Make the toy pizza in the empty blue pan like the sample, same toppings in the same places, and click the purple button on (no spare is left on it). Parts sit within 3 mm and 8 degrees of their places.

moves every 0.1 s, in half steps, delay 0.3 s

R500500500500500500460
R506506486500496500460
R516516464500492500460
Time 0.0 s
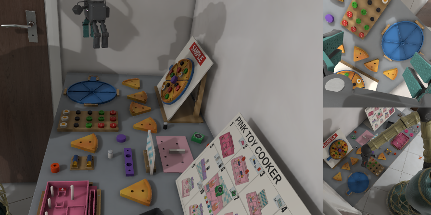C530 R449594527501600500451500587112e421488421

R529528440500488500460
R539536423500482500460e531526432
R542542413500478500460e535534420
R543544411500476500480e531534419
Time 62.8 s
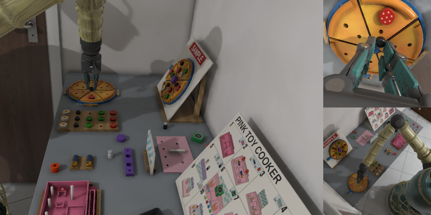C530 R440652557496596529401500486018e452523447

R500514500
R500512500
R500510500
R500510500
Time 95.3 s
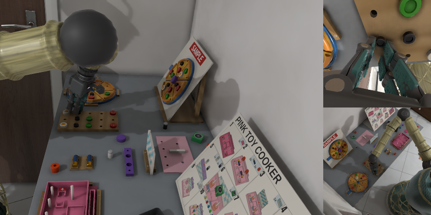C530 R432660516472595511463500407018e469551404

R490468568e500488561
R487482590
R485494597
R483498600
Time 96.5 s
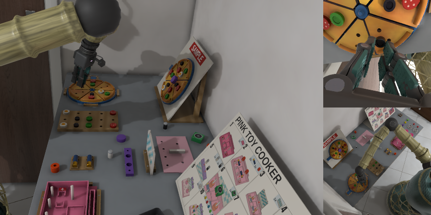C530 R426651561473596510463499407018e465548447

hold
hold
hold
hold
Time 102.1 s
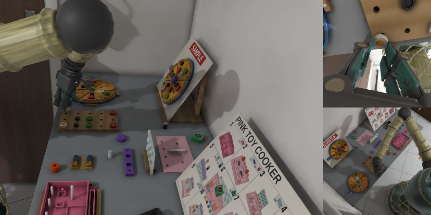C530 R421654515473596511463501407024e467544406

R491498605
R491500605e495514596
R492500607e493520592
R493504605
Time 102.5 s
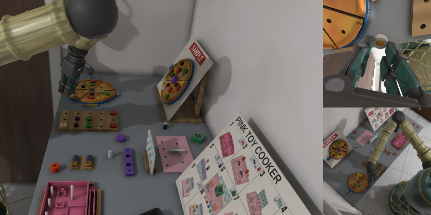C530 R419651537473596510463499407024e467542425

R493504599
R493506590
R495508571
R497508549e494518540
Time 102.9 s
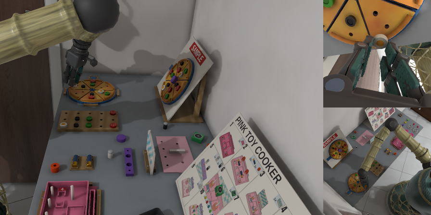C530 R418651560472596510463499407024e465546447

R499506523
hold
hold
hold
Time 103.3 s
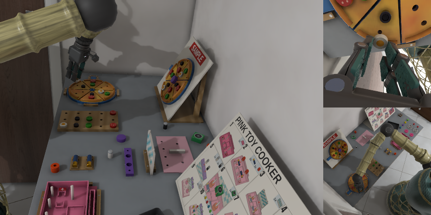C530 R416652574473596511463500407024e462549461

hold
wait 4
R504508499
R506514498
R504516501
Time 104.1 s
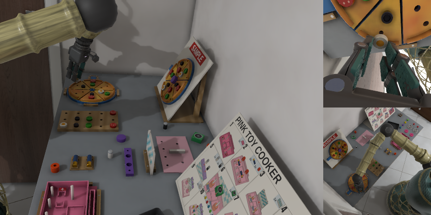C530 R417653574473596511463500407024e462550461

R501514502
R498512501
R499512498
R499512498
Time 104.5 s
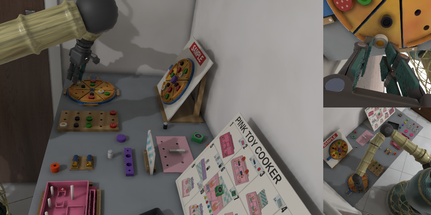C530 R418655574473596511463500407024e462551462

R498510501
hold
hold
R500500500
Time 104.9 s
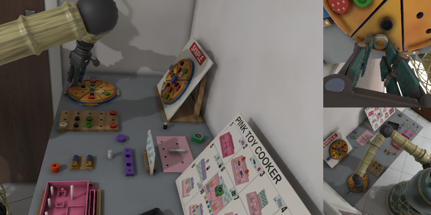C530 R418658574473596511463500407024e462552462

hold
R500500500500500500510
R500498500500500500505
hold
hold
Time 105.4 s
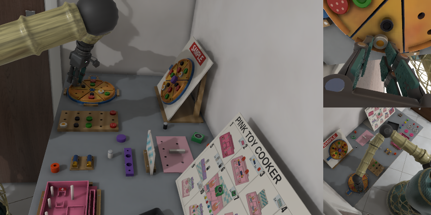C530 R417658574473596511463500407024e462552463

R500498500
hold
hold
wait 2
R500482494500496500500
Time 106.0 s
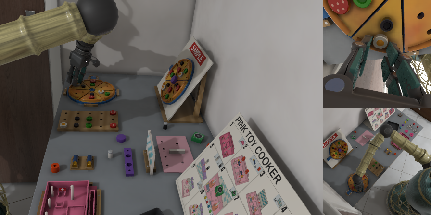C530 R418658574473596511463500407030e462552462

R504468480497492499497
R512470450497482497500e511488457
R517484421497472497500
R524494404499464498500
R524498398499458498500e523506419
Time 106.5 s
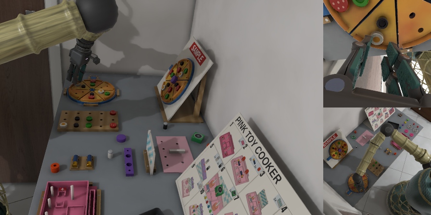C530 R418654571473596509467500406027e462550460

R522500397499454498500e521512420
R523502399497452499500e519512421
R524500398498452501500e515510420
R524500398498452501500e513512416
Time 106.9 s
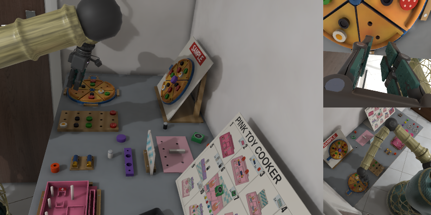C530 R423652550474597501495500400027e467550444

R524502396499452503500
R523504399497454503500
R524506402497460503500e503514424
R521508407497464503500e502518426
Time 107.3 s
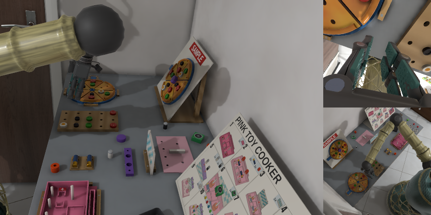C530 R428652527475597492531500405027e470552425

R516512424497472503500e500516441
R513516448497482503500
R506522473498490501500
R499524492
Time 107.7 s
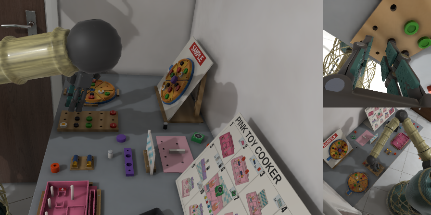C530 R433654506477596484557500418027e471556407

R500518500
R501512502
R500506500
hold
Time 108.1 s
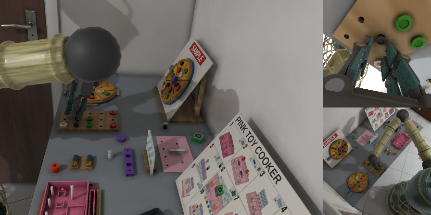C530 R434658501477596482562500421027e471558402

hold
R498500501
hold
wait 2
R498500501
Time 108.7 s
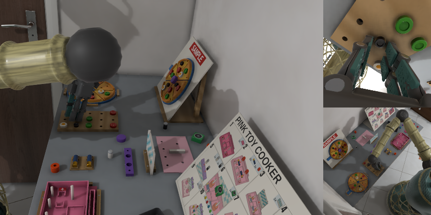C530 R434660501477596482562500421027e472559403

hold
hold
hold
R500500500500500500486
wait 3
R499486503
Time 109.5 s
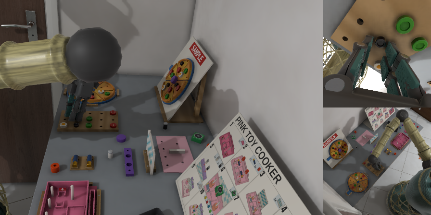C530 R434660501477596482562500421020e472559403

R499464504500500500493
R506456525500500500504e495484512
R514462563e501492550
R521478594e505496582
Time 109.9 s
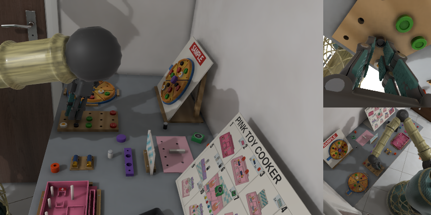C530 R434658501477596482562500421018e471558403

R524492608e504500599
R524498608500500500500e502508600
R524500608
R524502610
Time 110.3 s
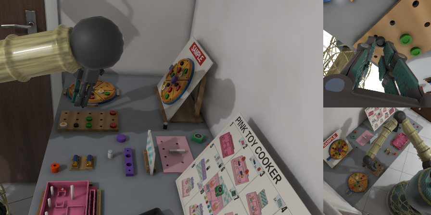C530 R438651516477595481562500421018e471555412

R524502610
R524502608e488520594
R525502607e485524593
R525504605e481522592
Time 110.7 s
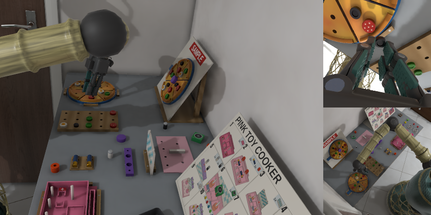C530 R443650540476595481562500421018e471557435

R522506602e478524589
R519508586
R515510560
R509508535
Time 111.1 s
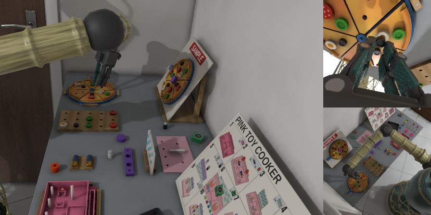C530 R449651564476595481562500421018e468562456

R504504513
hold
R500500500
hold
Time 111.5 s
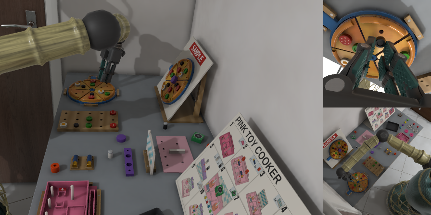C530 R451652575476595481562500421018e464566470

R501504502
R503512501
R503518503
R503516501
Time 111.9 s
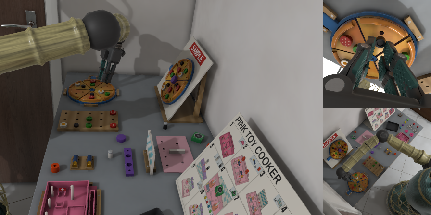C530 R451653576477595482562500421018e464566470

R500512500
R500512500
R500512500
R500510500
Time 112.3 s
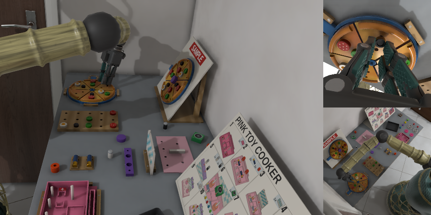C530 R452656576477595482562500421018e464567471

R500506500
hold
hold
R500500500500500500510
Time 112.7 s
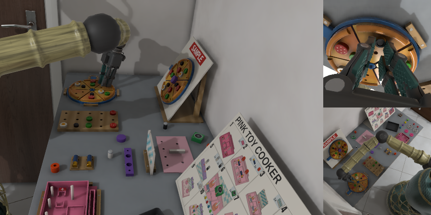C530 R452659576477595482562500421018e464569471

R500498500500500500505
hold
hold
hold
hold
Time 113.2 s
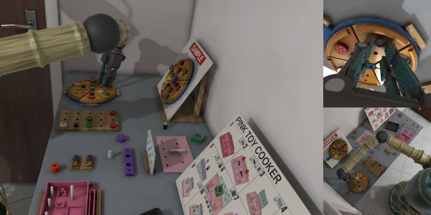C530 R452659576477596482562500421023e464569471

hold
R502482493e505496488
R505466482500500500512
R511470455
R517484428
R524492409e527484412
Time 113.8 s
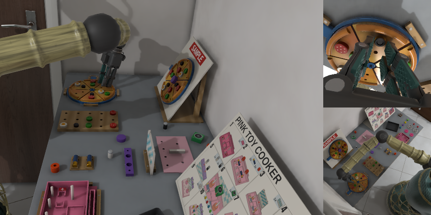C530 R452657575477595482562500421023e464568470

R524496402e527490406
R524498402e522492405
R524500402e519494406
R524502402
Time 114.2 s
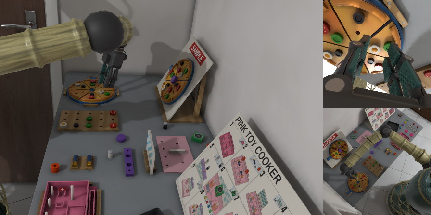C530 R456652561477596482562500421035e468563456

R526502402
R523504407e508498412
R521508414e506504418
R518512431e503506436
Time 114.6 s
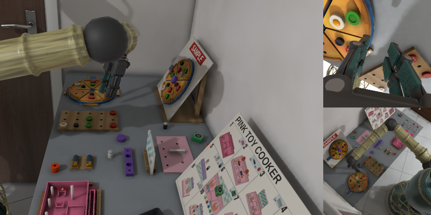C530 R461652539477596482562500421035e472561435

R514514452
R505520475
R500522494
R500520500
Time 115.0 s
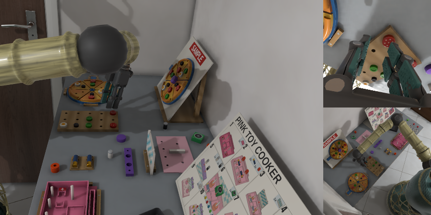C530 R466654521477596482562500421035e473561417

R500514500
hold
hold
hold
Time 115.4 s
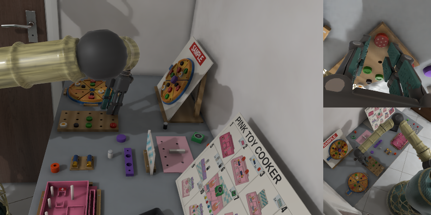C530 R467659518477596482562500421035e474563415

R501500502500500500485
hold
hold
hold
R498488501
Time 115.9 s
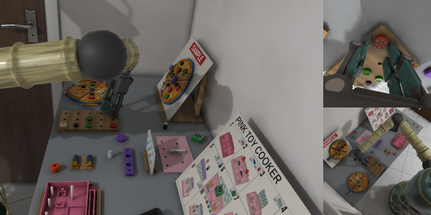C530 R467660518477595482562500421034e474563415

R498468501500500500494
R491458518e496484508
R480462550e497490539
R470476577
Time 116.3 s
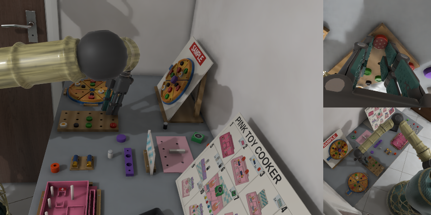C530 R467659518477595482562500421025e474563415

R462488592
R461496594e492500588
R461500594e490508589
R461500594e487508590
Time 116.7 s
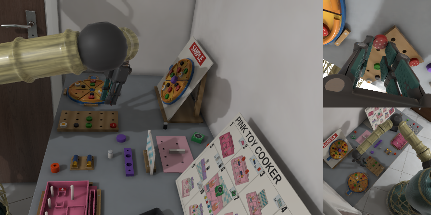C530 R463651527476595481562500421024e473560423

R461500594e483508587
R462502592e481510586
R464506585e479512580
R471508568e481512567
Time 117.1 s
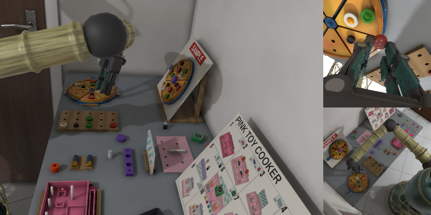C530 R454651548476595481562500421024e470560444

R478510551e485510547
R488506529e492508528
R495504512
hold
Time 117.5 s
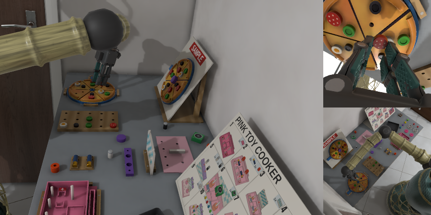C530 R447652567476595481562500421024e466563462

hold
hold
R501506502
R503514503
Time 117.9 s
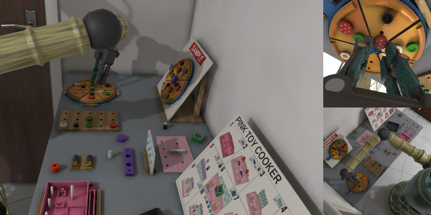C530 R445653571477595482562500421024e465564466

R503518501
R500514500
R500512500
R500512500
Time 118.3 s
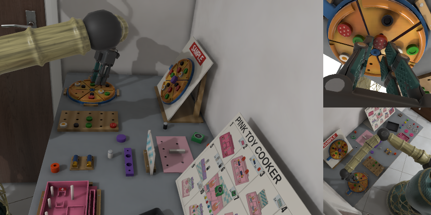C530 R446655571477595482562500421024e465565466

R500512500
R500510500
hold
R497502499
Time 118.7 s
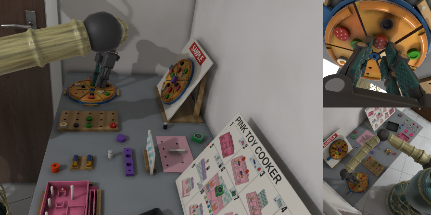C530 R446658571477595482562500421024e465566467

hold
R500500500
R500500500500500500510
R500500500500500500505
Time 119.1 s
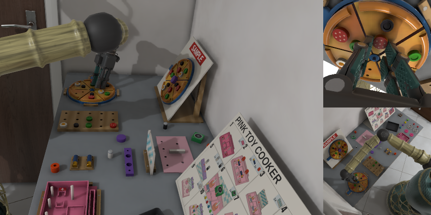C530 R446659571477596482562500421024e465567467

R500498500
hold
hold
hold
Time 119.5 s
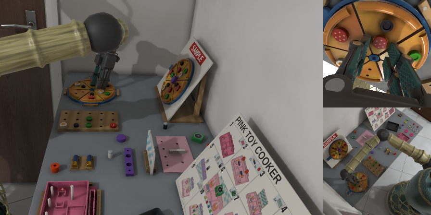C530 R446659571477596482562500421031e465567467

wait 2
R501480491
R505464477500500500505
R517468447e517484442
R528484416
R535496399
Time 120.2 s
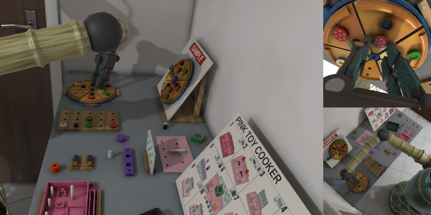C530 R446657570477595482562500421030e465565466

R535498397e521488401
R532498396e520496397
R534500395e514494399
R536500394e510494398
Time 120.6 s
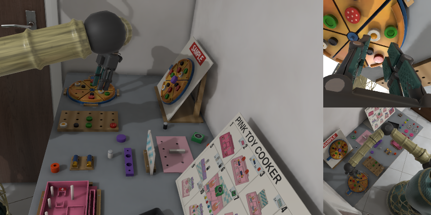C530 R451653554477596482562500421035e470561449

R534498395e506498400
R534498395e501498397
R535502397e498504400
R533506397
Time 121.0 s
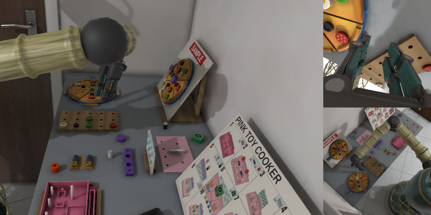C530 R459653531477596482562501421035e473560426

R531508404
R524512423
R519514446e495514451
R511520474
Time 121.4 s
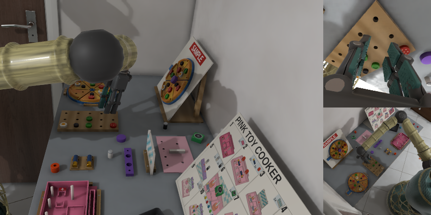C530 R466653507477596482562501421035e472560403

R502524493
R498520501
R499512503
R500506500
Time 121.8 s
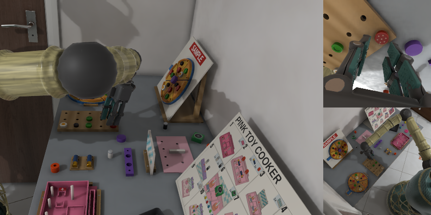C530 R470656495476596482562501421035e471563392

R500502500
hold
hold
hold
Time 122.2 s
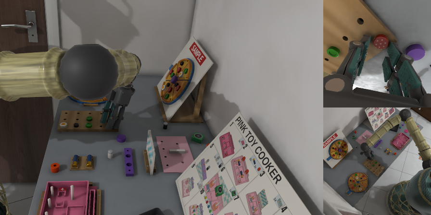C530 R470660495477595482562500421035e471564393

R500500500500500500485
hold
hold
R498498501
R498494501
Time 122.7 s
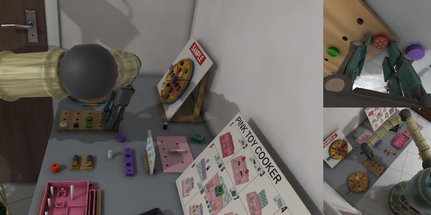C530 R470660495477595482562500421030e471564393

R499476503500500500494
R494458508
R473458536e500482525
R453468565e505484557
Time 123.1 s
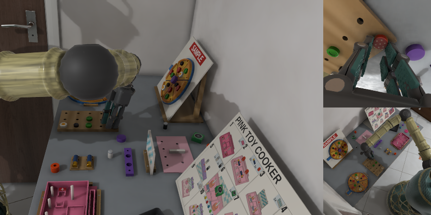C530 R470659495477595482562500421025e471563392

R442484583e508486577
R436494589e507488588
R433500588e504492591
R435500588e501494590
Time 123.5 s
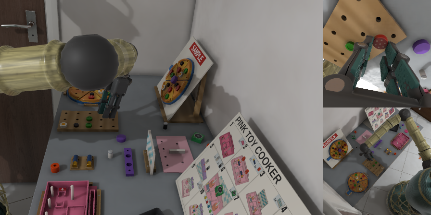C530 R465651502477596482562500421024e471559398

R435500588e498498593
R436500589e494498594
R436500589e490500595
R435500588e487500592
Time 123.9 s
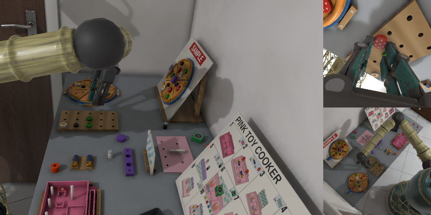C530 R451650522477595481562500421024e472557419

R439504584e485504591
R444508576e484506581
R456510560e486508563
R470508539e490508543
